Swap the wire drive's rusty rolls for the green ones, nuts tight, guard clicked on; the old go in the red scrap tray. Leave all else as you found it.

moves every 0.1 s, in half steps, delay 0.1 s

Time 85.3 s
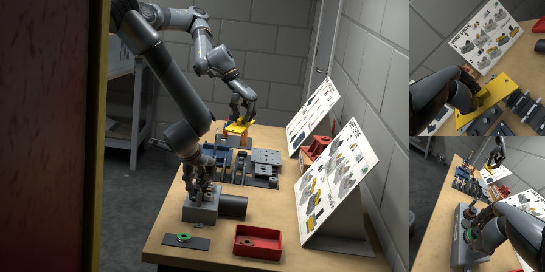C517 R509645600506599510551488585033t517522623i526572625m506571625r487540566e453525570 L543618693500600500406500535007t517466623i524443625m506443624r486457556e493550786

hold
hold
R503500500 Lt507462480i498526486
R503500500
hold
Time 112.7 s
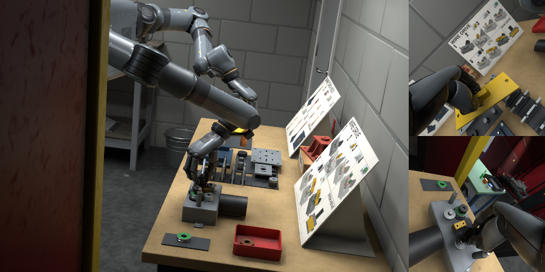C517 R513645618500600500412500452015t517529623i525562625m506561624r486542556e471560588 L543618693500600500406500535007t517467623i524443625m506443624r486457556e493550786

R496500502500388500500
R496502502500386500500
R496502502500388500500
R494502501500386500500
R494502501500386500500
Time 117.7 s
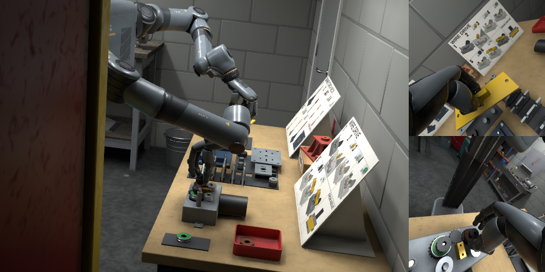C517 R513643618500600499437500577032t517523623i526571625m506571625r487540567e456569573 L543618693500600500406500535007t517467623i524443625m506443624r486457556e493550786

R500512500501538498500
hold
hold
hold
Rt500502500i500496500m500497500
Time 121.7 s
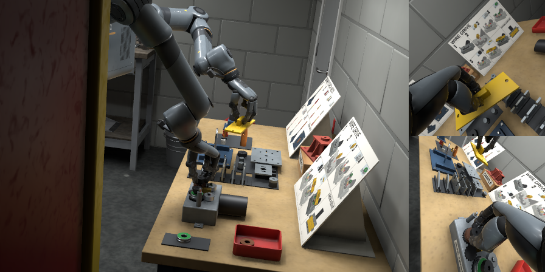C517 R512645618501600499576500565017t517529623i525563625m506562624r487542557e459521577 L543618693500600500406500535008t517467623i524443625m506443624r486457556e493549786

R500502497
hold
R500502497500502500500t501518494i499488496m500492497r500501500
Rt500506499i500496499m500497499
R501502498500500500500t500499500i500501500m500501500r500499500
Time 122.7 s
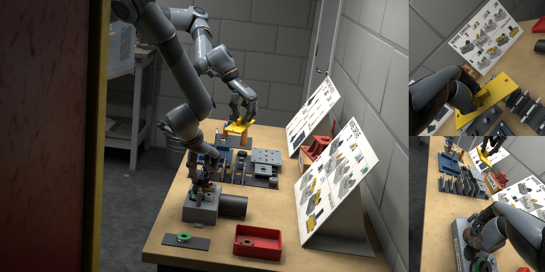C517 R512645618500600500573500569023t517527623i525567626m506566625r487542557e461520579 L543618693500600500406500535008t517467623i524443625m506443624r486457556e493549786

R502484501500558500500t500497500i501505499m500505500r500498506
R499486502500586500500i500501499r500499506
R496490499500604500500r500500505
R498492493500612500500i500499500
R501496496500614497500e522562504
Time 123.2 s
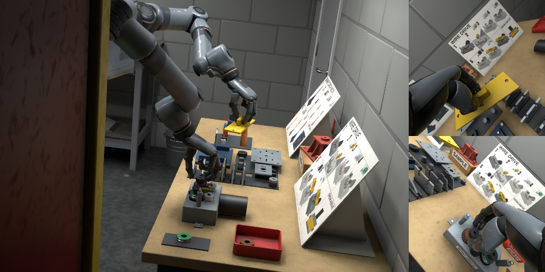C517 R512643619499600500599501517033t517522623i526572624m506571625r487540565e450530567 L543618693500600500406500535008t517467623i524443625m506443624r486457556e493549786

R503500502498614499500
R502500507498614499500
R502500504498612499500
R500500503500612500500
R500500503500612500500
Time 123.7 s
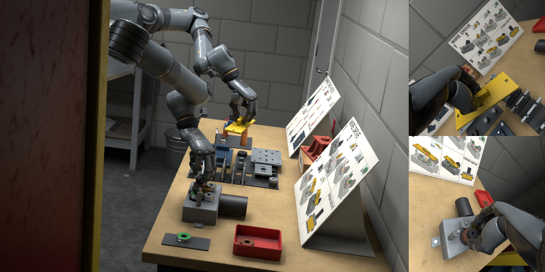C517 R512642618500600500563500422032t517522623i526571625m506571625r487540566e460545573 L543618693500600500406500535008t517467623i524443625m506443624r486457556e493550786

R500500503500612500500
R502502504499612502500
R503502502499612502500e527532541
R502502501500612500500e527510538
R503500500500612500500
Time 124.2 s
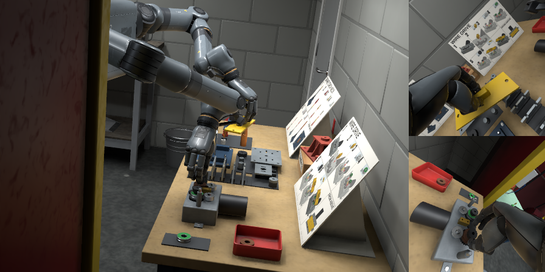C517 R512642619500600500454500411032t517522623i526571625m506571625r487540566e469557584 L543618693500600500406500535008t517467623i524443625m506443624r486457556e493550786

R503500500500610500500
R501500498500610500500
R500500497500610500500
R500500497500612500500
R500500497501612498500
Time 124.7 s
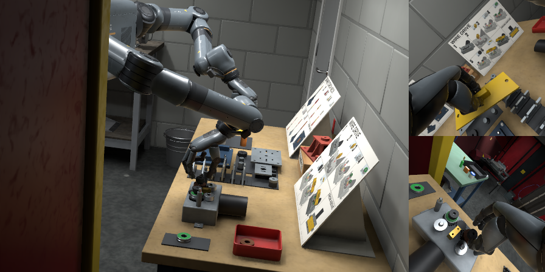C517 R513642619500600499400500495032t517522623i526571625m506571625r487540566e469565586 L543618693500600500406500535008t517467623i524443625m506443624r486457556e493550786

R500502497501610498500
R500504497500612500500
R498508499500608500500
R500512500501590498500 Lt508460478
R500514500501568498500
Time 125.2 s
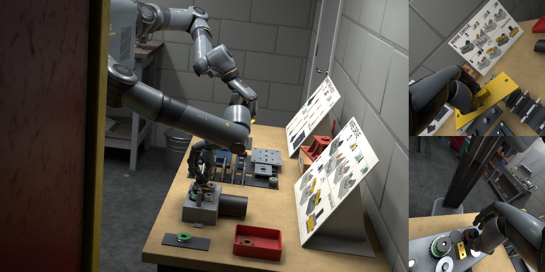C517 R513643618499600499437500577032t517522623i526571625m506571625r487540566e455572574 L543618693500600500406500535008t517467623i524443625m506443624r486457556e493550786

R500510500500538497500
R500506500500512497500
hold
hold
R499500502500498500500t500502500i500497500m500497500
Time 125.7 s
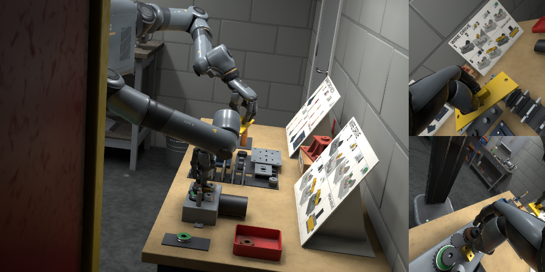C517 R513645618500600500465500594032t517522623i526571625m506571625r487540566e447573569 L543618693500600500406500535007t518466623i524442625m506443624r486457556e493550786

Rt500504500i500495500m500495500
R500498500500496500500t500504500m500495500
Rt500504500i500495500m500495500
R500500500500496500500t500503500i500495500m500495500
R500500500500496500500t500503500i500497500m500495500
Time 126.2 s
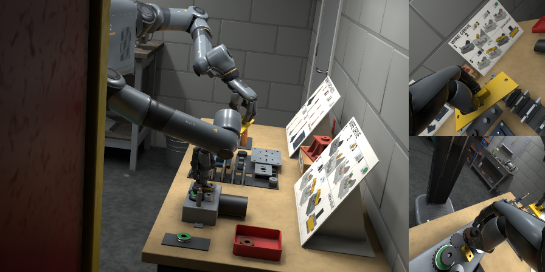C517 R513645618500600500463500593023t517527623i525566625m506566625r487540566e448573570 L543618693500600500406500535007t518466623i524442625m506443624r486457556e493550786

R500500500500496500500t500503500i500501500m500500499
R501500498500494500500t500504499i500496499m500497499
R501500498500478500500t501514496i499491497m500493497r500500498
R500500500500456500500t502522492i499486496m500488495r500500497
R499500502500426500500t502523491i499485495m500487494
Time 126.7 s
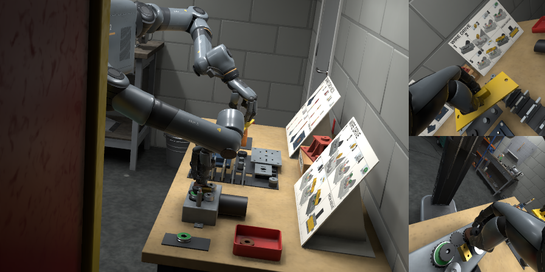C517 R513645618500600500451500587018t517530623i525565625m506564625r487540565e450573571 L543618693500600500406500535007t518466623i524442625m506443624r486457556e493550786

R500500500498402499500t502523492m500487495r500500497
R499500502500392500500r500500497
R499500502500388500500
R499500502498388499500i499487496r500500497
R499500502498386499500 Lt506460479
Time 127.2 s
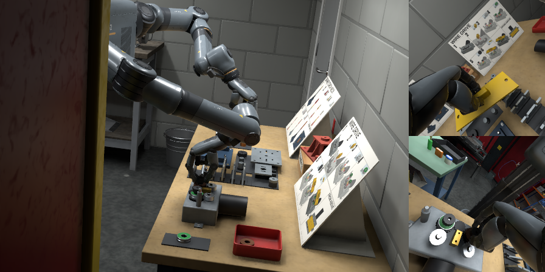C517 R513645618500600500401500512016t517530623i525563624m506562624r487540561e465569583 L543618693500600500406500535007t518466623i524442625m506443624r486457556e493550786

R499500502500386500500
R497500500500386500500r500501498
R496502502498388499500
R496502502498388499500
R497500500500386500500t503524491m500489495r500501499
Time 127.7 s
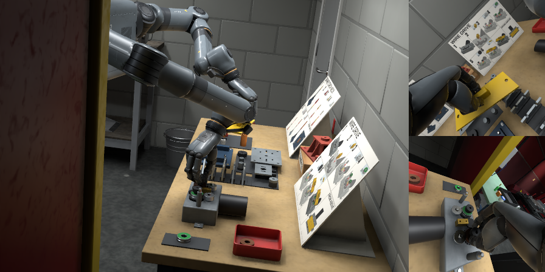C517 R513645618500600500440500420016t517529623i525563624m506562624r487541558e471560587 L543618693500600500406500535007t517466623i524442625m506443624r486457556e493550786

R496502499500388500500
R496502499500388500500
R496502499500388500500e479442471
R497502498500388500500
R497502498500388500500
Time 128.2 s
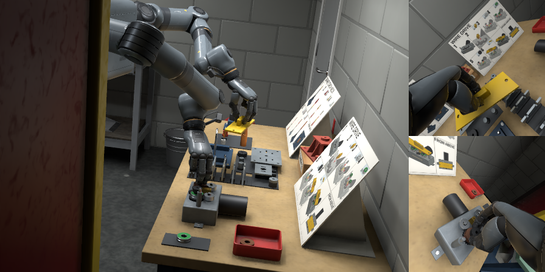C517 R513645619500600499540499408016t517529623i525563624m506562624r487542557e468546581 L543618693500600500406500535007t517466623i524442625m506443624r486457556e493549786

R497502498500388500500
R497502498502388501500
R498502496502386501500e447450464
R498502496503388500500
R497502498502388501500e470462487
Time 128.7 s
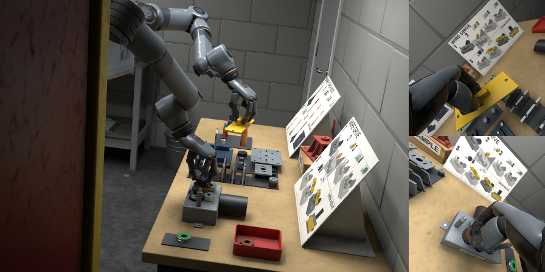C517 R512645619500600499599500489016t518530623i525563625m506562624r487542557e457532571 L543618693500600500406500535007t517466623i524442625m506443624r486457556e493550786

R497504498502390501500e502458514
R498502499503408500500
R500502497503432500500
R500502497502462501500
R498502499500488503500
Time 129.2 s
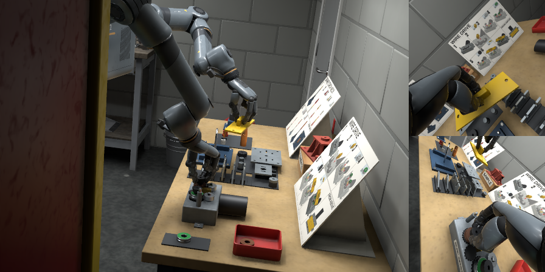C517 R512645618501600499578499562016t518530623i525563625m506562624r487542557e459521577 L543618693500600500406500535007t517466623i524442625m506443624r486457556e493550786

Rt501523492r500501499
hold
Rt500518495i499490497m500492497
R498502499502500501500t500506498i500496499m500497499r500499501
R498502499502498501500t501500500i500501500m500501500
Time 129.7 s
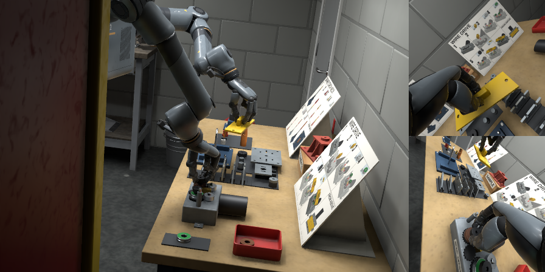C517 R512645618500600499575500567017t518530623i525564625m506562624r486543556e460520579 L543618693500600500406500535007t517466623i524442625m506443624r486457556e493550786

R498502499500498500500t501499500i500501500
R500502500500498500500t500498500i500502500m500501500
R500502500500496500500t500498500i500502500m500502500
R500500500502502501500t499494500i501506500m500507500r500500501
R500492500502528501500m500508500r500499505
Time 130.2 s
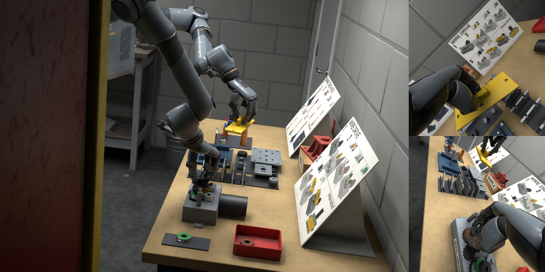C517 R512645618500600499573500569023t518527623i525567625m506565625r487542557e461520580 L543618693500600500406500535007t517466623i524442625m506443624r486457556e493550786

R499484502500558500500t499497500m500505500r500499505
R496486502500584500500i500501500r500499506
R496490499500600500500r500499505
R498492493500608500500
R502496497500610497500r500500502e520562503
